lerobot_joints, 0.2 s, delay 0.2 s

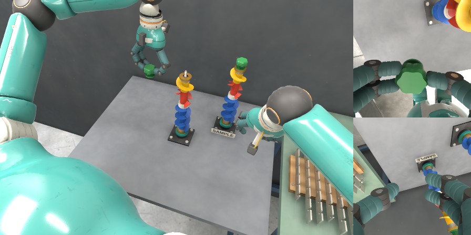R joints 131 97 -75 128 99 -74 -30, 486 -219 280, 46 20 -87, -10 98 17, 33, tips 0 -25 145, 12 25 147, -12 24 146. L joints 149 61 -92 88 123 -101 145, 495 136 325, -6 3 -100, -6 -100 -3, 26, tips 0 23 129, 12 -19 130, -12 -21 130. Torso joints 362. Base. Camera 16 -261 763, 59 36 -72, 55 -84 3
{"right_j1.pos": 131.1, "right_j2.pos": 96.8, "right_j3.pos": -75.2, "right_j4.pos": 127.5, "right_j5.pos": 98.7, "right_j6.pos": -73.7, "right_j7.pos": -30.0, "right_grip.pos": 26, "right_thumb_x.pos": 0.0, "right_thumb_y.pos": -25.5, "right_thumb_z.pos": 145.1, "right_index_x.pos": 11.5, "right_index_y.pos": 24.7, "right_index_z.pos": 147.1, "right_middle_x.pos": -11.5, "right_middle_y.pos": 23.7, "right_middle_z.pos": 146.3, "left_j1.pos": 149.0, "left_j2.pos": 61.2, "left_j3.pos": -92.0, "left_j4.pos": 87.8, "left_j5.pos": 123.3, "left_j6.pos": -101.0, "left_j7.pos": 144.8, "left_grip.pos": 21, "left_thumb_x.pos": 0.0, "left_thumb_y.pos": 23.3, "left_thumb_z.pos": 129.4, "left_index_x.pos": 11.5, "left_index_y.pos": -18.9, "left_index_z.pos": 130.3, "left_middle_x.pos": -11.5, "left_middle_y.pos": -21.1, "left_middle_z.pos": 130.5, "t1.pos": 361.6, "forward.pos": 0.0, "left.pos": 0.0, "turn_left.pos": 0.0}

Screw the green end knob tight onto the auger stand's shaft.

{"right_j1.pos": 131.0, "right_j2.pos": 96.9, "right_j3.pos": -75.2, "right_j4.pos": 127.5, "right_j5.pos": 98.7, "right_j6.pos": -73.6, "right_j7.pos": -30.1, "right_grip.pos": 26, "right_thumb_x.pos": 0.0, "right_thumb_y.pos": -25.5, "right_thumb_z.pos": 145.2, "right_index_x.pos": 11.5, "right_index_y.pos": 24.7, "right_index_z.pos": 147.0, "right_middle_x.pos": -11.5, "right_middle_y.pos": 23.5, "right_middle_z.pos": 146.5, "left_j1.pos": 151.4, "left_j2.pos": 50.4, "left_j3.pos": -92.7, "left_j4.pos": 68.6, "left_j5.pos": 124.1, "left_j6.pos": -107.8, "left_j7.pos": 139.0, "left_grip.pos": 9, "left_thumb_x.pos": 0.0, "left_thumb_y.pos": 13.4, "left_thumb_z.pos": 125.2, "left_index_x.pos": 11.5, "left_index_y.pos": -12.4, "left_index_z.pos": 127.7, "left_middle_x.pos": -11.5, "left_middle_y.pos": -12.2, "left_middle_z.pos": 127.1, "t1.pos": 361.8, "forward.pos": -0.1, "left.pos": 0.0, "turn_left.pos": 0.0}
